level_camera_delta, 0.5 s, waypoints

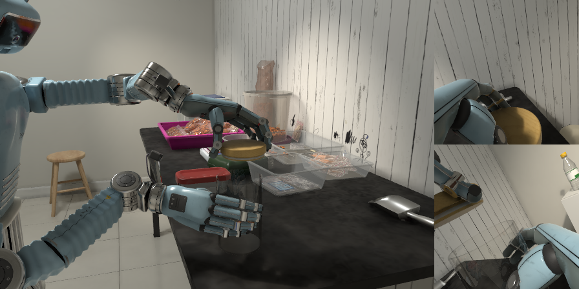R 40 307 717, 72 35 60, 66 -9 -74, 101, tips 16 32 127, 25 150 126, 6 149 127, -12 146 122, -28 141 106. L 45 179 728, 16 87 -46, -98 7 -21, 104, tips 16 -31 126, 25 -151 126, 6 -152 126, -12 -144 122, -27 -143 106. Camera 406, 0 23 97, 100 1 0

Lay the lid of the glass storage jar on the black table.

R541492424500500499485t500513502i499481504m501488502r500497501l500500500 L534504537498499499485t500485502i498519504m500512502r501501500l500499500
